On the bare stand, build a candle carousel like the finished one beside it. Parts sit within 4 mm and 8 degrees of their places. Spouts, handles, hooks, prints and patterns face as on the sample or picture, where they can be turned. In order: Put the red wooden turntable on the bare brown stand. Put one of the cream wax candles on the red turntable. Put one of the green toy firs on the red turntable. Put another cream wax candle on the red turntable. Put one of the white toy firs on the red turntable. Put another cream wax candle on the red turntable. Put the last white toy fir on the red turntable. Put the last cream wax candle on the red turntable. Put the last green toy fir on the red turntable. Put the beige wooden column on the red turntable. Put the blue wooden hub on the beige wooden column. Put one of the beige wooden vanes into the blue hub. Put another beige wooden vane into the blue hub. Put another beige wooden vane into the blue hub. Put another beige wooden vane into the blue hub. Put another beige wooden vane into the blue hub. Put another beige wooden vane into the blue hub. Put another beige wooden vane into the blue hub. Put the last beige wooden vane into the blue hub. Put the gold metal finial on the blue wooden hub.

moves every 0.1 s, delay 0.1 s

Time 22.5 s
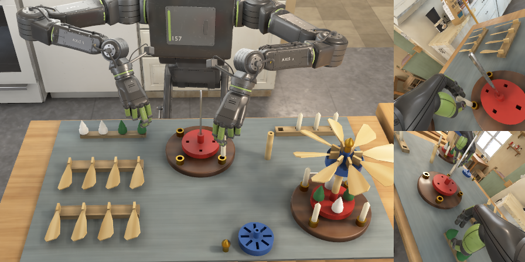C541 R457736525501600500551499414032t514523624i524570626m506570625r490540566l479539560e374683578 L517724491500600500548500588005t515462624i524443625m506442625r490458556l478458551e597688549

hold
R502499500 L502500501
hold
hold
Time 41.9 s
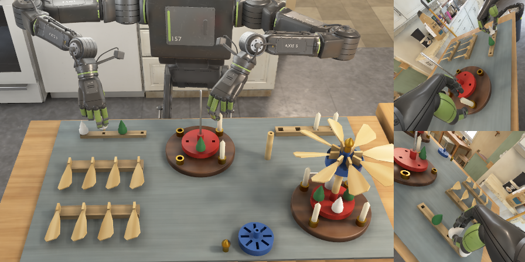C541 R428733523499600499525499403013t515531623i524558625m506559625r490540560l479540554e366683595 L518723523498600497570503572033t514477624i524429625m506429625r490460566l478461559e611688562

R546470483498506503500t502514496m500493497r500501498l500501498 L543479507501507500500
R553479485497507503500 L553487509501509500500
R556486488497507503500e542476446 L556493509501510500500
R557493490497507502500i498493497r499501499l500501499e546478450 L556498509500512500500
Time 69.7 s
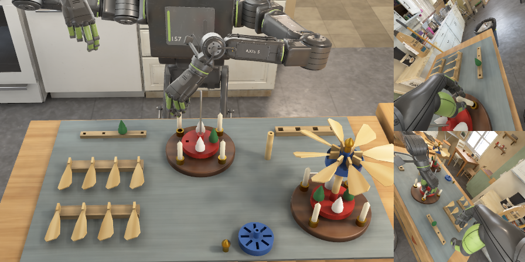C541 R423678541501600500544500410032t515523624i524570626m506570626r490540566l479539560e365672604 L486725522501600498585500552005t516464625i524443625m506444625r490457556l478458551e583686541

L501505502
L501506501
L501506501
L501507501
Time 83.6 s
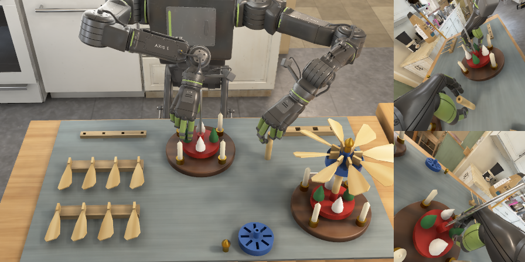C541 R493734506489599493480491402012t515532624i524558625m505560625r490543556l478542551e429669544 L552729500495600508585500552033t515477624i523429625m506429625r490460566l479461560e616694569

hold
Rt501507498i499497499m500495498 Lt500496500i500504500m500504500
Rt500499500i500499500m500499500
Rt500498500i500502500m500502500 Lt500496500i500504500m500504500
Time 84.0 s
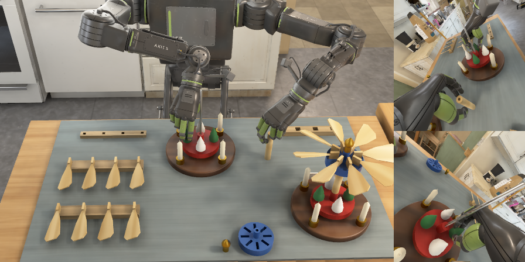C541 R493734506489599493480491402013t515531624i524558625m505560625r490543556l478542551e429669544 L552729500495600508585500552027t515475624i523432625m506432625r490460566l479461560e616694569

Rt500496500i500504500m500504500 Lt500496500i500504500m500504500
Rt500491500i501513500m500510500r500499502l500499501 Li500504500m500504500
Rt500491500i500513500r500500504l501497503 Lt500496500i500505500m500504500
Rt500494500i499509500m501506500r500499504l501498505 Lt500496500i500505500m500504500
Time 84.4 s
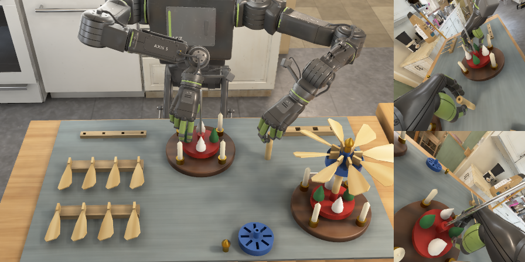C541 R492734506489599494480491402031t515523624i525569626m505568625r490542558l478540552e429669544 L552729500495600508586500552019t515471624i523437625m506437625r490460566l479461560e616694569

Rt501500500i499502500 Li500505500m500504500
R500498501t500502500i499499500r500497504l500500502 Lt500496500i500505500m500504500
Rr500498504l500501503 Lt500496500i500505500m500504500
Rt500501500i500499500r500499505l500500503 Lt500501500m501500500
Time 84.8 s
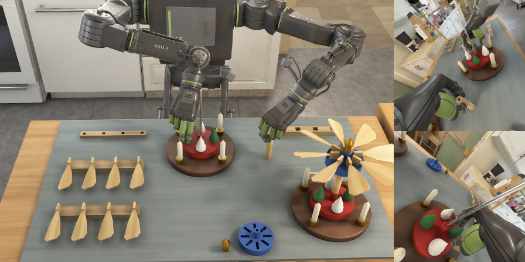C541 R493734506489599493480491402033t515523624i524571625m506570625r490540563l479539556e429669544 L552729500495600508586500552011t515468625i524442626m506441625r490460566l479461560e616694569

Rr500500502 Lt500495499i499502499m500502499l500500499
Rr500500502l500500502 Lt501489497i499504498m500504498r500500497l501500498
Lt502484495i499505497m499506497l501500497
R499492501 L499492501r500500497
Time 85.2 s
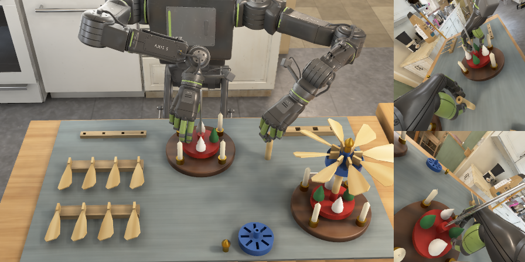C541 R493734506489599493480491402032t515523624i524570625m506570625r490540566l478539559e429669544 L552729500495600508585500552009t515466624i524443625m506441625r490460564l479461558e616694569

R499479502e499487504 L499479501i499508498m500508497r500500497l501500497
R493470504500498500500e490483507 L494466502t501487496r500500497
R483469509501494499500e475484511 L486457506r500500497l501499498
R470471514501490498500e458485517 L477452508r500500497l500500498
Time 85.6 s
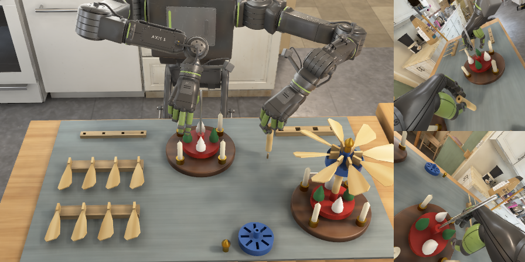C541 R490724508490599494484492402032t515523624i524570625m506570625r490540566l478540559e423663547 L550716501495600507585500552008t516466624i525443626m506441625r490460560l480461555e615690567

R459471520502487498500 L470452509
R454471525502486498500 L466454509r500499498l500500498
R454471526502486498500 L465456508
R454471527503485498500 L464456507e478476481
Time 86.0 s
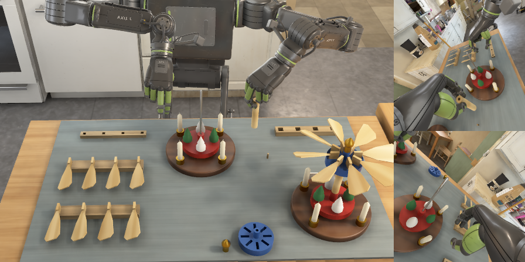C541 R471711517494600494504494400032t515523624i524570625m506570625r490540566l478540559e397660561 L536696504495600507586500552008t516466624i525444626m506442625r491460558l479461553e608682559

R455470527503485498500 L464457506r499499499l500499499e475473482
R455469527502486499500 L463457504e471472482
R455469526502487499500 L462458503500500501500
R456467525503488498500 L462459503r500499499l500499499
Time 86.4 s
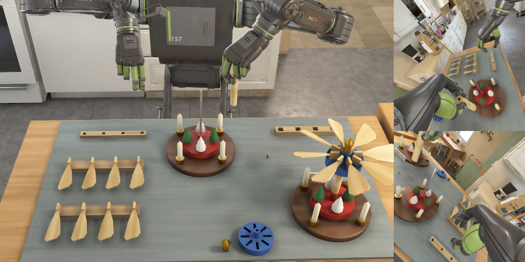C541 R451698529498600496525497403032t515523624i524570625m506570625r490540566l478540559e376665582 L520678506495600508586500552008t516466624i525444626m506442625r490459557l479460552e596669551

R456467524503489498500 L462462502
R456467521502490499500 L466469502
R456467518501491500500 L472479502
R462471514501493500500 L482493501
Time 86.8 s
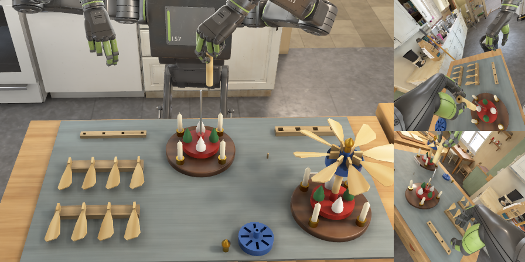C541 R432684538500600498539498408032t515523624i524570625m506570625r490540566l478540559e366672599 L504665507495600508586500552008t516466624i525444626m506442625r490458556l478459551e581660547

R470478509501495500500e495504516 L492508501
R482486504501497500500e498500509 L499512501
R493493502
L502501501
